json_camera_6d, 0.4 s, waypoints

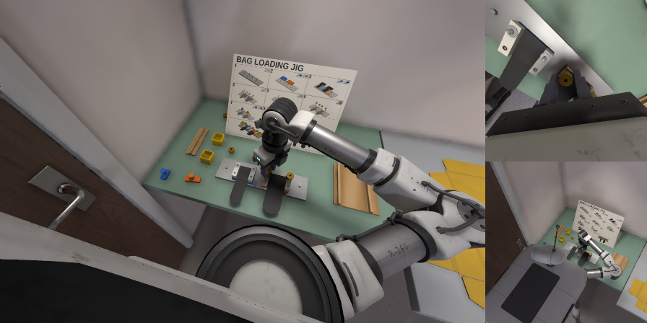R 86 27 594, 0 60 80, 78 -50 38, 30. Base. Camera 1373, 0 -59 -81
{"arm": {"position": [0.086, 0.027, 0.594], "rotation": [-0.630, -0.624, 0.462, 0.777, -0.503, 0.379], "gripper": 0.030}, "base": [0.000, 0.000, 0.000]}

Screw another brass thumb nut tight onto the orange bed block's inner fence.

{"arm": {"position": [0.086, 0.027, 0.594], "rotation": [-0.581, -0.654, 0.484, 0.814, -0.464, 0.350], "gripper": 0.000}, "base": [0.000, 0.000, 0.000]}
